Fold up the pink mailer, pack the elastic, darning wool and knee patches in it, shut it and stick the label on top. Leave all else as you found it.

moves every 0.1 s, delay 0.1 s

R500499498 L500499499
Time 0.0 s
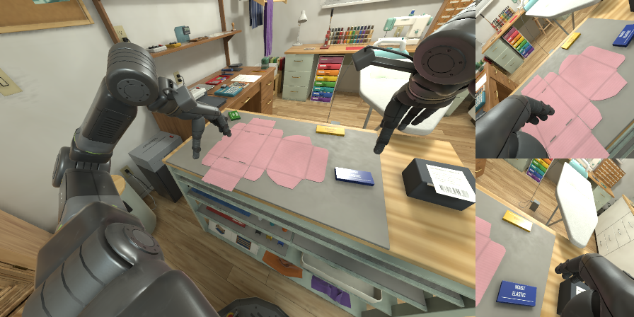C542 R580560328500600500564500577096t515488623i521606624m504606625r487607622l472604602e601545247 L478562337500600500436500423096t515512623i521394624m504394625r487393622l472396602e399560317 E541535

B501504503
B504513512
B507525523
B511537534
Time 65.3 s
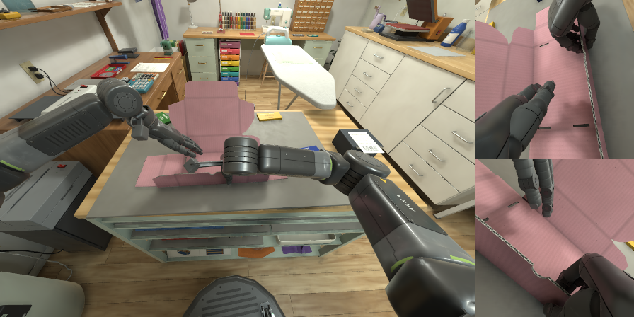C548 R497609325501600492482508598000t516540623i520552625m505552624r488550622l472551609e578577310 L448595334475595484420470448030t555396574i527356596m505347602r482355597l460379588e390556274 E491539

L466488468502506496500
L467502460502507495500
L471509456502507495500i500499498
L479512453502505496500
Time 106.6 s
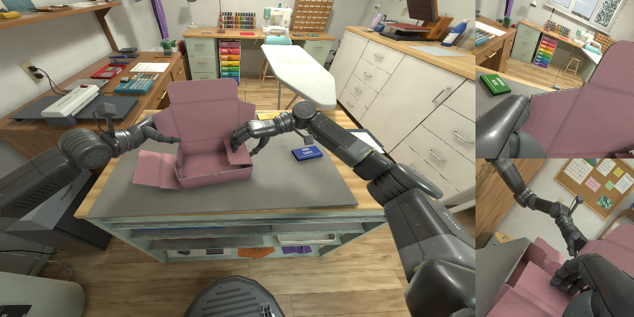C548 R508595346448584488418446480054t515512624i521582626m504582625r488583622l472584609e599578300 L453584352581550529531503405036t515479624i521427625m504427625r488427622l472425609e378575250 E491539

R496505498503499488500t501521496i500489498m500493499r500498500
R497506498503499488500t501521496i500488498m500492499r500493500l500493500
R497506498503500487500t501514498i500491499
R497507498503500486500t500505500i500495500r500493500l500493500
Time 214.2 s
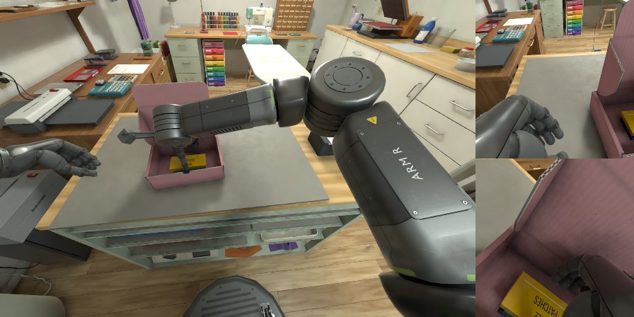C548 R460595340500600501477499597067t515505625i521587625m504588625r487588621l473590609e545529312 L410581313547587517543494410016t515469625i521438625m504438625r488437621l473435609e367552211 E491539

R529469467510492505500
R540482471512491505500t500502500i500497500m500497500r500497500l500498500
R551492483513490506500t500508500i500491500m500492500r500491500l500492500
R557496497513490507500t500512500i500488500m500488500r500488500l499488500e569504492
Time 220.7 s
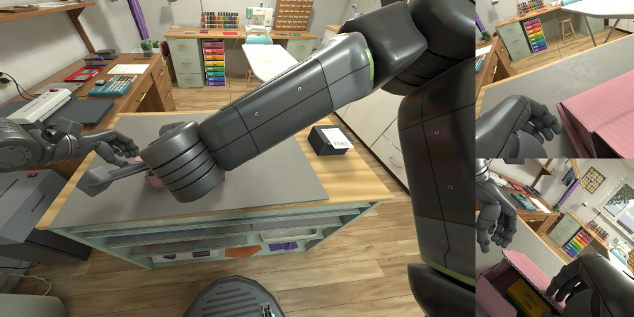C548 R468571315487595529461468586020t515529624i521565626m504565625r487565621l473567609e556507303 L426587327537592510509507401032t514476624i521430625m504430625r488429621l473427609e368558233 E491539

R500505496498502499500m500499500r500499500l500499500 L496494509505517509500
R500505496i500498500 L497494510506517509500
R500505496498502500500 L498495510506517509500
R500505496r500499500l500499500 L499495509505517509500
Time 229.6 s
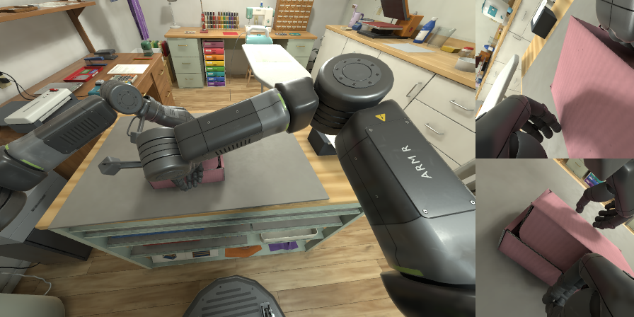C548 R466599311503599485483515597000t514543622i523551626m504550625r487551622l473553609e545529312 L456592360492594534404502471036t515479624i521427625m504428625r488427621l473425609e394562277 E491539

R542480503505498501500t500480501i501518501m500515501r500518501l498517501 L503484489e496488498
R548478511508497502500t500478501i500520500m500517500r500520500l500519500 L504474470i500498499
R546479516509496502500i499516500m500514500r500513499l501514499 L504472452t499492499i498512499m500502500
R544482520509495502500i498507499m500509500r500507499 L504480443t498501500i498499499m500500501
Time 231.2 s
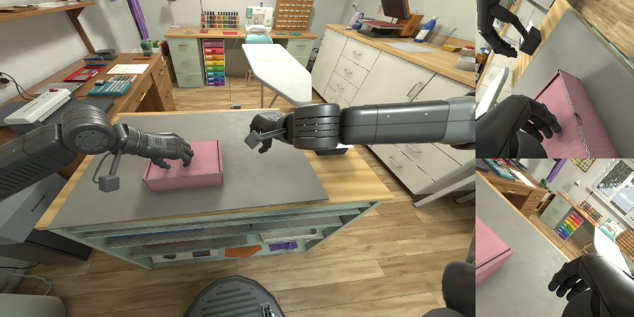C548 R521579340491596527468472590035t515522624i521572626m504572626r487572621l472575609e611530292 L455592327493595531405503470035t515479625i521429625m504428625r488427621l473425609e378561257 E491539

R552499518513504503500 L443492484494495488500
R552500517513504503500 L442498484493494487500i499499500
R553502514514504503500 L441502485493494487500
R553504509514504503500 L442504485494495487500
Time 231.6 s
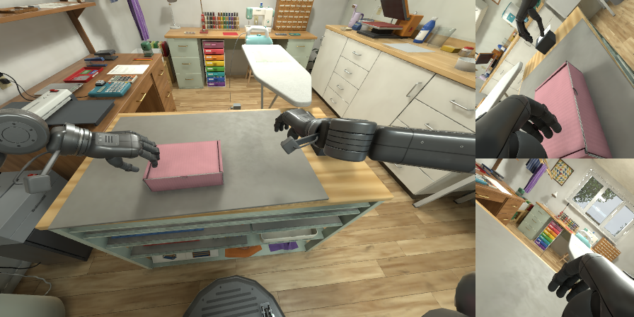C548 R540579349489589544474455585034t515522624i521572626m504571626r487571621l472574609e626540279 L434588321507597524408516463036t515479625i521428626m504428625r488427621l473425609e369560238 E491539

R554506503514504503500 L443504484494495487500
R554507499514504503500 L443505484494495487500
R554509494515504503500 L454505487495496490500
R554511490515504503500 L475503493
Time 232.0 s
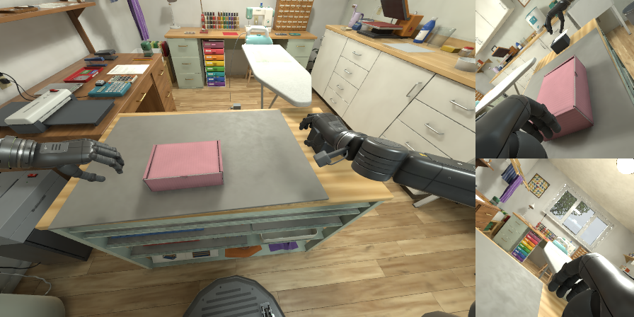C548 R559581353488580558480441578034t515522624i521572626m504571626r487571621l472574609e636551259 L415590315521596518414527456036t515479625i521428625m504428625r488427621l473425609e367559223 E491539

R553514485514504503500e507519443 Le500500498
R551515481514504503500
R548517477515504503500
R545518474515504503500
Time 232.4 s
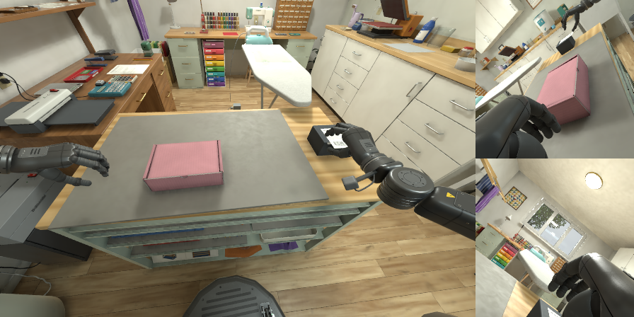C548 R582586348489565575488424564034t515522624i521572626m504571626r487571621l472574609e640558237 L406591313527595516418531453036t515479625i521428625m504428625r488427621l473425609e366559220 E491539

R540522483513504503500
R533526501511503502500e493527489
R522522511508502501500e503498517
R510512509
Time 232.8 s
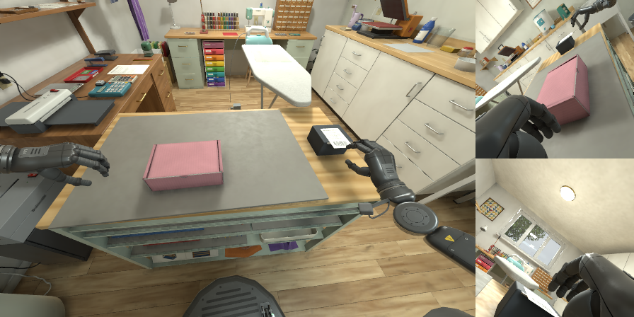C547 R599594343491550586494414550034t515522624i521572626m504571626r487571621l472574609e636572222 L406591313527595516418531453036t515479625i521428625m504428625r488427621l473425609e366559221 E491539

hold
hold
R499498500
hold
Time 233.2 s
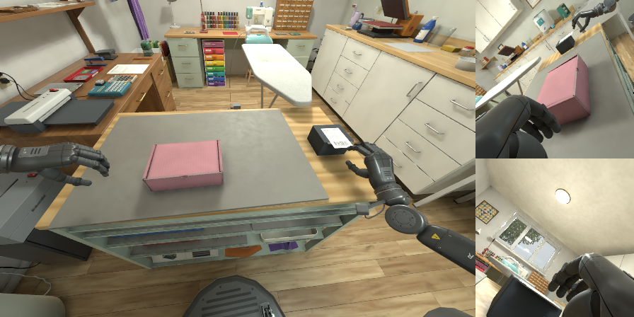C548 R601597345491547588495412547034t515522624i521572626m504571626r487571621l472574609e638568225 L406591313527595516418531453036t515479625i521428625m504428625r488427621l473425609e366559221 E491539

hold
R499499501
L499500501
R498499500
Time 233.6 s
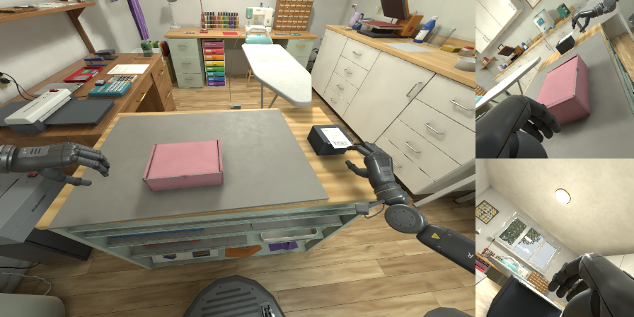C548 R601597345491547588495412547034t515522624i521572626m504571626r487571621l472574609e638568226 L406591313527595516418531453036t515479625i521428625m504428625r488427621l473425609e366559221 E491539

hold
L500500500
hold
R500499501i500498500m500499500r500499500l500498500
R499499507t500505499i500496499m500498499e503490514
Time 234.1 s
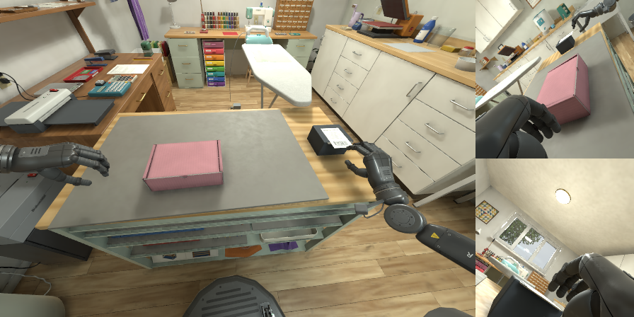C548 R600597345491547588495412547034t515522624i521572626m504571626r487571621l472574609e638568226 L406591313527595516418531453036t515479625i521428625m504428625r488427621l473425609e366559221 E491539

R497499513t500502500i500497500m500497500r500498500e505483524
R496500517t500503500i500498500m500499500l500498500e505480530
R497500517t500506499i500496499m500498499r500497500l500497500e503482530
R498500515t500499500i500499500m500499500e501485527
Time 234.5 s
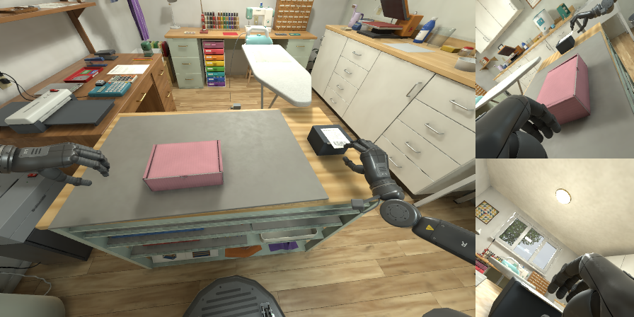C548 R600597348491547588495412547029t515525624i521569625m504569625r487570621l472572609e639563234 L406591313527595516418531453036t515479625i521428625m504428625r488427621l473425609e366559221 E491539

R498499514t500504499i500497499m500498499r500497500l500497500
R498499514t500499501i500500501m500499501
R498499513t500501500i500499500m500501500
R499499508t500506499i500497500m500499500
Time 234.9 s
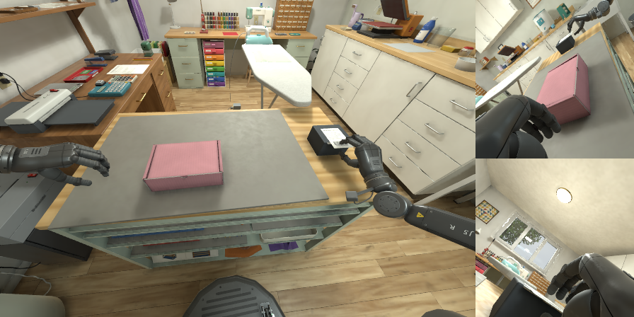C548 R599597354491547588495412547024t515527624i521566625m504568625r487567621l472569609e639558243 L406591313527595516418531453036t515479625i521428625m504428625r488427621l473425609e366559221 E491539

Rt500501500i500499500
Rt500505499i500497499m500498500
Rt500498501i500499500r500498500l500497500
Rt500502500i500496500m500496500r500495500l500495500
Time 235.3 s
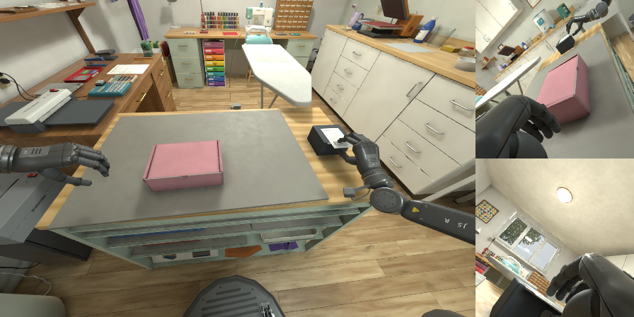C548 R598597357491547588495412547019t515531623i521563625m504566625r487566621l473568609e639557246 L406591313527595516418531453036t515479625i521428625m504428625r488427621l473425609e366559221 E491539

Rt500501501m500496500l500495500
R500499500t500503500i500496500m500496500r500495500l500495500
Rt500503500i500496500m500496500r500495500l500495500
Rt500504500i500496500m500496500r500495500l500495500
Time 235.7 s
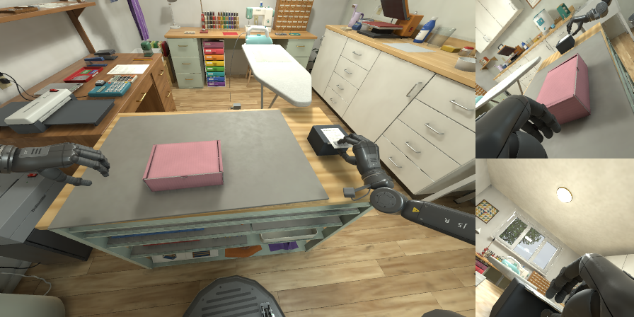C548 R598597357491547588495412547013t515532624i521560625m504562625r487561621l472562609e639557246 L406591313527595516418531453036t515479625i521428625m504428625r488427621l473425609e366559221 E491539

Ri500496500m500496500r500495500l500494500
Rt500503500i500495500m500496500r500495500l500494500
Rt500504500i500495500m500496500r500495500l500495500
Rt500504500m500495500r500496500
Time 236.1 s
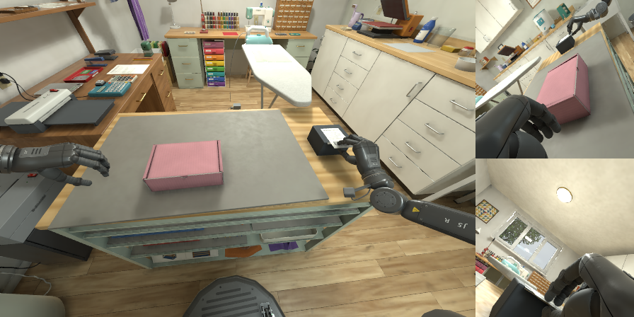C548 R598597357491547588495412547005t515536624i521555626m504557625r487554622l472555609e639557246 L406591313527595516418531453036t515479625i521428625m504428625r488427621l473425609e366559221 E491539

Rt500504500i500501499m500495500
Rt500499500i500501499m500495500
Rt500504499i500496499m500500499r500496500l500497500
Rt501510496i499492498m500499498r501498499
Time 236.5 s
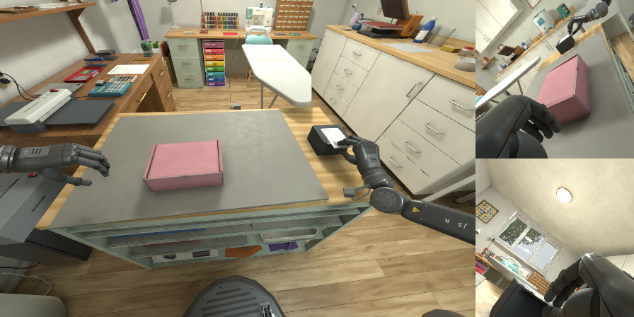C548 R598597357491547588495412547002t515537625i521555625m504554626r487552622l472553609e639557246 L406591313527595516418531453036t515479625i521428625m504428625r488427621l473425609e366559221 E491539

Rt501516495i499490498m500498498r501497499
Rr501497499
Rt501513496i499491497m500497499r501497499
Rr501496498
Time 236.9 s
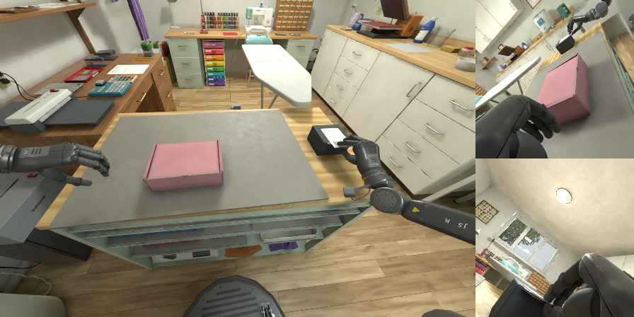C548 R598596357491547588495412547000t515540624i521553626m504554625r487552622l473550609e639557246 L406591313527595516418531453036t515479625i521428625m504428625r488427621l473425609e366559221 E491539

hold
Ri500491496
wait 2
Lt504498500i501496500m500499500
Lt528486498i502477499m499487503r500495501l499499500
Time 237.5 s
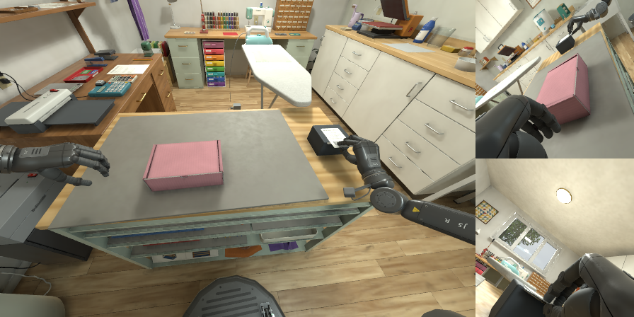C548 R598596357491547588495412546000t515540624i522553626m504554625r488551622l473550609e639557246 L406591313527595516418531453036t515479625i521428625m504428625r488427621l473425609e366559221 E491539

Lt548465486i503454491m499461502r498478501l497492499
Lt549445469i504444480m500441492r497457496l493479495
Lt523436456i504456477m501439479r496444483l490464486
Lt495447461i503476483m501461480r497456481l491465481
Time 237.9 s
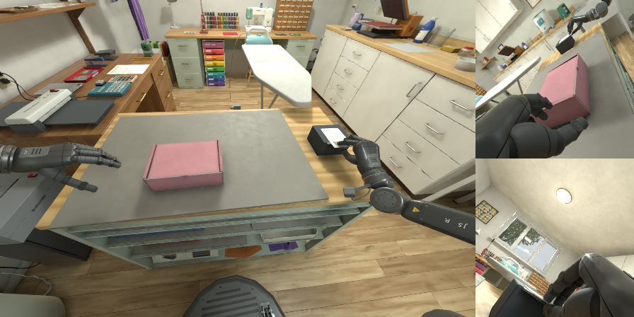C548 R598596357491547588495412546000t515540624i522553626m504554625r488551622l473550609e639557246 L406591313527595516418531453046t569439606i524377614m504380625r485396622l468411607e366559221 E491539

Lt486470477l495477485
Lt491489491i501493493m500490491r499490492l498490491
Lt493496498m500493493r499492492l499493493
R500489498 Ll499495495
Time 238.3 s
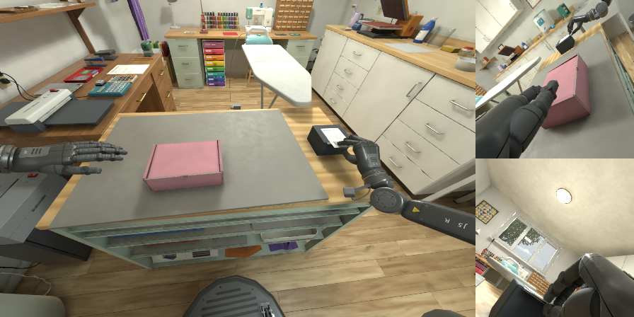C548 R598596357491547588495412546000t515540624i522553626m504554625r488551622l473550609e639557246 L406591313527595516418531453029t560398575i527359600m504349605r483361603l461382590e366559221 E491539

R501468494e503503476
R502453491497501500500t502512496i499490497m500497499r500497499l500499500e503502465
R502453490492501500500e501497467 Le500500501
R500459492487500499500t502506498i499492497m500499500r500501500e501490476 Le500501500
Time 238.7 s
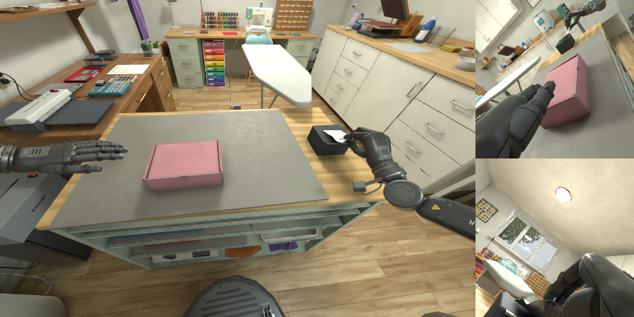C548 R599585355492550586495413549000t515542624i522552626m504553625r488549621l472550609e640558238 L406591313527595516418531453029t555396575i527357597m504346602r482356598l460377585e366559221 E491539

R494468496485497499500r500501500e500481489 Le500498501
R488474500485495499500e500474501
R473481507489490500500e500480515
R458485513493485501500e500490526
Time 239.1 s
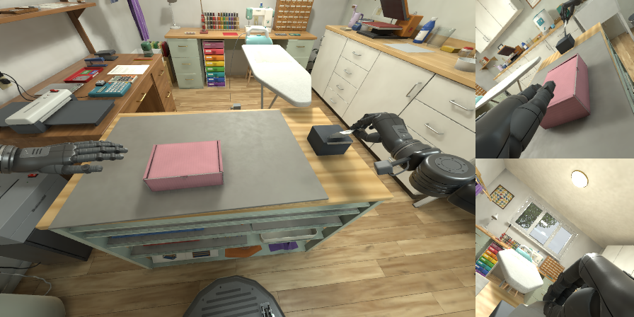C548 R597575353491564576492423564000t515541624i522551625m504553625r488550621l473549609e640552233 L406591313527595516418531453029t555396575i527357597m504346602r482356598l460377585e366558221 E491539

R449490517497482502500
R448492518501481503500
R446495517502481503500
R446496514503481503500
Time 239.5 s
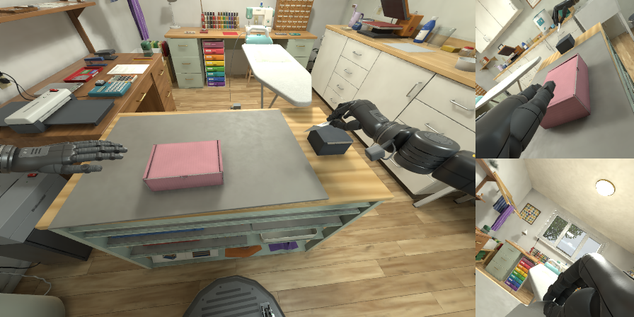C548 R578570358473568568479427565000t515541624i522551625m504553625r488550621l473549609e639550245 L406591313527595516418531453029t555396575i527357597m504346602r482356598l460377585e366558221 E491539

R445496511503480503500
R445497508503480504500
R444497506503480504500
R444498503502481503500
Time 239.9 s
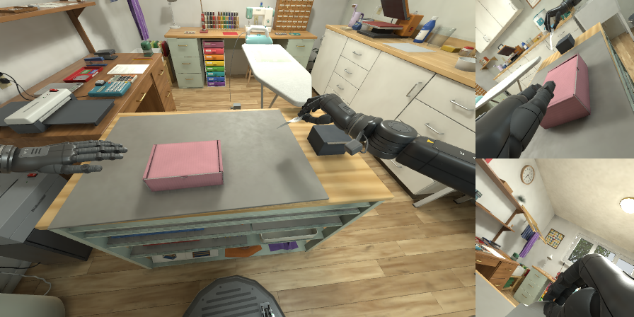C548 R553569363450563559465423553000t515541624i522551625m504553625r488550621l473549609e636554260 L406591313527595516418531453029t555396575i527357597m504346602r482356598l460377585e366558221 E491539

R444497500503480503500
R443497497503480503500
R444499494503480504500
R445499491503480504500e475518534
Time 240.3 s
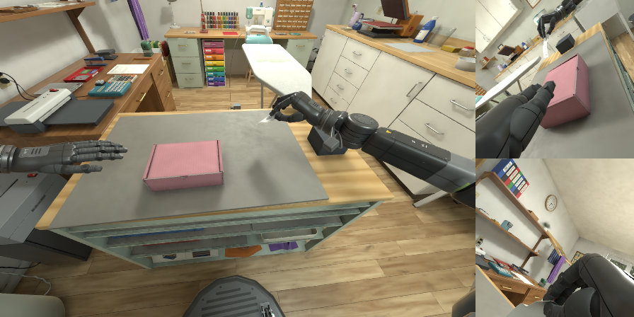C548 R532569363435560547456420541000t515541624i522551625m504553625r488550621l473549609e629560275 L406591313527595516418531453029t555396575i527357597m504346602r482356598l460377585e366558221 E491539

R446500488502480504500e473519532
R447500486502480503500e471517531 L502499500
R448499484503480503500 L512508509500501500500
R449501481503480503500 L524520520500503500500
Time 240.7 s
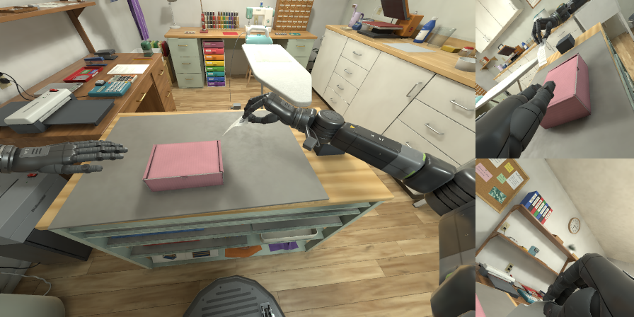C548 R510569358422555529451417526000t515541624i522551625m504553625r488550621l473549609e618567288 L406591313527595516418531453029t555396575i527357597m504346602r482356598l460377585e366558220 E491539

R450501479503480504500 L523520520
R451501477502480504500
R451500474503481503500 L502499501500500500500
R451501473503481503500
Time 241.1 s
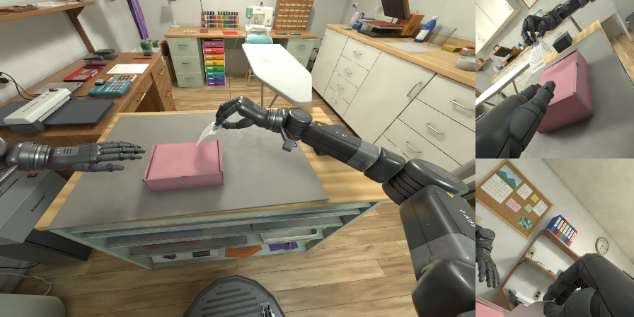C548 R488569347414550505450413507000t515541624i522551625m504553625r488550621l473549609e605572298 L413598319527595514416531455029t555396575i527357597m504346602r482356598l460377585e368563228 E491539

R449506475502483503500 L501498498
R450511480501487502500
R465509487501492501500
R485503493
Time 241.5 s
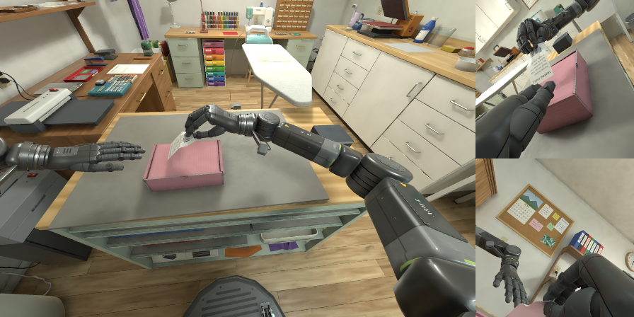C548 R468572338413548488453412494000t515541624i522551625m504553625r488550621l473549609e588576307 L413597319527595514416531455029t555396575i527357597m504346602r482356598l460377585e368562228 E491539

L501498499
hold
R502499500
hold
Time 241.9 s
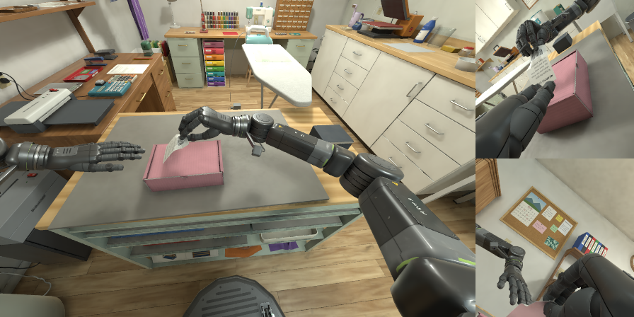C548 R466573337413547487453412493000t515541624i522551625m504553625r488550621l473549609e584577308 L413597319527595514416531455029t555396575i527357597m504346602r482356598l460377585e368562228 E491539

hold
R502499499 L501498499
hold
hold
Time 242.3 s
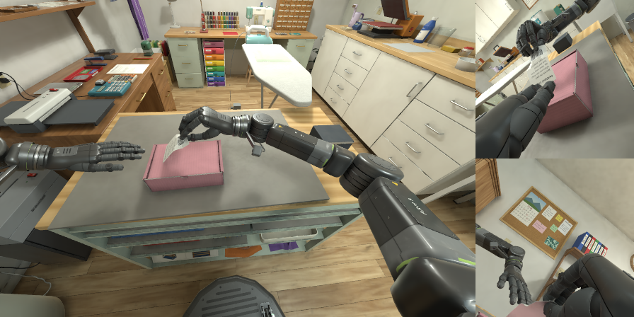C548 R466573337413547487453412493000t515541624i522551625m504553625r488550621l473549609e584577308 L413597319527595514416531455029t555396575i527357597m504346602r482356598l460377585e368563228 E491539

hold
R502508499
R504516499500500499500 L505500499
R507521499500500497500 L522505499
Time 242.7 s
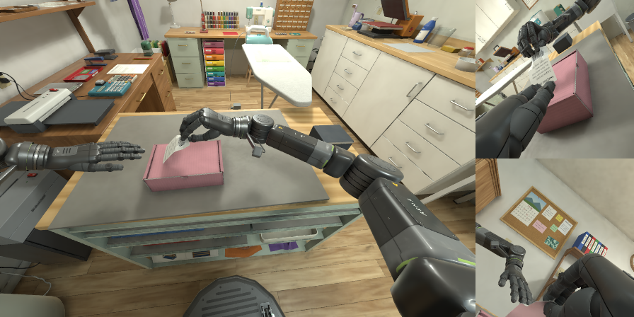C548 R466575337413547487453412493000t515541624i522551625m504553625r488550621l473549609e584578308 L413597319527595514416531455029t555396575i527357597m504346602r482356598l460377585e368562228 E491539

R511519500501500495500 L542511500e502503509
R512519501501500492500 L552518501
R512518501502500491500 L549522502
R509519500502500489500 L531520500
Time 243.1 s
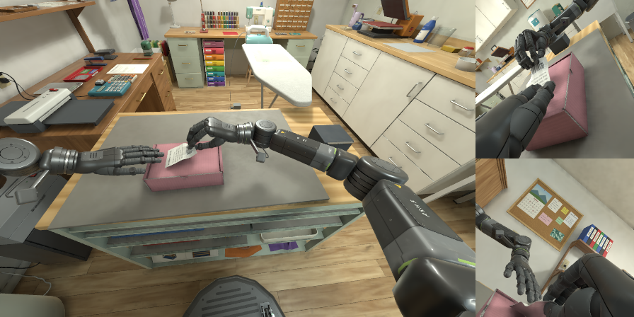C548 R470583337417554488446416492000t515541624i522551625m504553625r488550621l473549609e587578306 L428602320527595514416531455029t555396575i527357597m504346602r482356598l460377585e369564231 E491539

R507518500502500489500 L513515499
R505511500501500492500 L502511499
Rt502505499i499494498 L501510499
Rt500502500i500498500m500499500 L501507499
